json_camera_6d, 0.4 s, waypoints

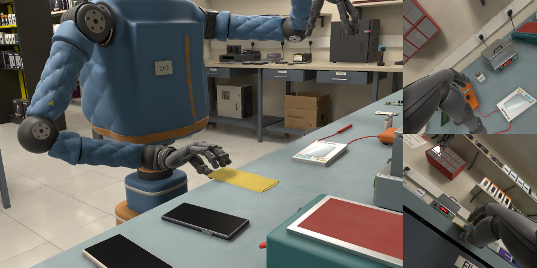R 39 96 930, 68 60 -43, 34 -77 -54, 33, tips 25 38 124, 27 87 125, 6 88 125, -16 87 121. L 349 -282 1034, 4 97 25, -75 -14 64, 96, tips 17 13 122, 29 -106 123, 6 -107 125, -18 -107 121. Camera 330, -4 -97 -25
{"right": {"position": [0.039, 0.096, 0.930], "rotation": [0.655, -0.217, 0.724, 0.336, -0.774, -0.537], "gripper": 0.033, "thumb": [0.025, 0.038, 0.124], "index": [0.027, 0.087, 0.125], "middle": [0.006, 0.088, 0.125], "ring": [-0.016, 0.087, 0.121]}, "left": {"position": [0.349, -0.282, 1.034], "rotation": [-0.655, 0.217, -0.723, -0.754, -0.138, 0.642], "gripper": 0.096, "thumb": [0.017, 0.013, 0.122], "index": [0.029, -0.106, 0.123], "middle": [0.006, -0.107, 0.125], "ring": [-0.018, -0.107, 0.121]}}

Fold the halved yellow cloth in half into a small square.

{"right": {"position": [0.040, 0.085, 0.925], "rotation": [0.655, -0.217, 0.724, 0.339, -0.772, -0.538], "gripper": 0.033, "thumb": [0.025, 0.038, 0.124], "index": [0.027, 0.087, 0.124], "middle": [0.006, 0.087, 0.125], "ring": [-0.016, 0.087, 0.121]}, "left": {"position": [0.350, -0.282, 1.035], "rotation": [-0.655, 0.217, -0.724, -0.754, -0.136, 0.642], "gripper": 0.096, "thumb": [0.017, 0.013, 0.122], "index": [0.029, -0.106, 0.123], "middle": [0.006, -0.107, 0.125], "ring": [-0.018, -0.107, 0.121]}}
